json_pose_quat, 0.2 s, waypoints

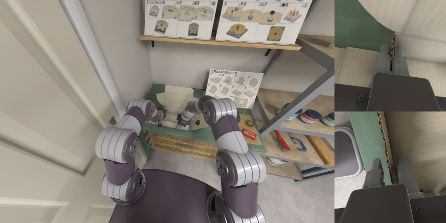R 494 42 47, 2 29 -96, 100 0 2, 25. L 621 194 44, 83 0 -55, 0 -100 0, 7. Base. Camera 19 18 733, 64 15 -75, 23 -97 0
{"right": {"position": [0.494, 0.042, 0.047], "rotation": [0.096, -0.698, -0.700, -0.112], "gripper": 0.025}, "left": {"position": [0.621, 0.194, 0.044], "rotation": [0.000, 0.881, 0.001, 0.474], "gripper": 0.007}, "base": [0.000, 0.000, 0.000]}

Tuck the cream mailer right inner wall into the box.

{"right": {"position": [0.498, 0.029, 0.098], "rotation": [0.096, -0.714, -0.685, -0.110]}, "left": {"position": [0.621, 0.194, 0.041], "rotation": [0.001, 0.876, 0.002, 0.482]}}
